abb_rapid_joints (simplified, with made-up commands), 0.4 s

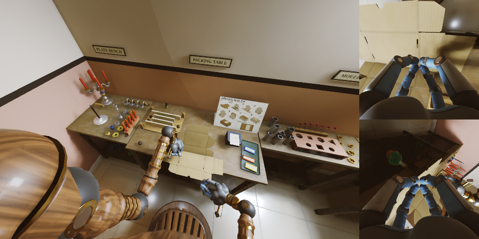R joints 8 -34 5 112 62 -73 -74, 356 -93 819, 36 76 -54, 52 32 79, 10, tips 0 -15 179, 15 0 179, 0 15 179, -15 0 179. L joints -4 0 0 105 14 -104 -37, 532 139 837, 0 -24 -97, -71 68 -17, 10, tips 0 15 179, 14 0 178, 0 -15 178, -14 0 179. Torso joints 512. Base. Camera 109 20 1754, 64 16 -75, 24 -97 0
T_ROB_R: MoveAbsJ [8.1,-33.8,5.3,112.2,61.9,-73.4,-74.2], v10, fine, tool0;
T_ROB_R: g_MoveTo 10.2;
T_ROB_R: Set_thumb [0.0,-15.0,179.0];
T_ROB_R: Set_index [14.6,0.3,178.6];
T_ROB_R: Set_middle [0.0,14.8,178.8];
T_ROB_R: Set_ring [-14.9,0.2,179.1];
T_ROB_L: MoveAbsJ [-4.4,0.3,0.0,105.1,14.1,-104.0,-36.7], v10, fine, tool0;
T_ROB_L: g_MoveTo 9.7;
T_ROB_L: Set_thumb [0.0,14.5,178.6];
T_ROB_L: Set_index [14.3,0.3,178.3];
T_ROB_L: Set_middle [0.2,-14.8,178.5];
T_ROB_L: Set_ring [-14.2,0.4,178.6];
Set_torso [512.1];
Set_base [0.0,0.0,0.0];

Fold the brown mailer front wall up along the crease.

T_ROB_R: MoveAbsJ [8.4,-37.0,-0.5,103.9,74.9,-59.8,-90.9], v200, fine, tool0;
T_ROB_R: g_MoveTo 10.3;
T_ROB_R: Set_thumb [0.0,-15.0,179.4];
T_ROB_R: Set_index [14.9,0.4,178.7];
T_ROB_R: Set_middle [0.0,14.4,179.2];
T_ROB_R: Set_ring [-15.1,0.5,179.0];
T_ROB_L: MoveAbsJ [-6.7,1.7,-2.2,102.5,14.1,-101.7,-32.8], v100, fine, tool0;
T_ROB_L: g_MoveTo 10.0;
T_ROB_L: Set_thumb [0.0,14.9,178.7];
T_ROB_L: Set_index [14.3,0.2,178.4];
T_ROB_L: Set_middle [0.1,-15.1,178.7];
T_ROB_L: Set_ring [-14.6,0.3,178.8];
Set_base [0.0,-0.1,0.0];
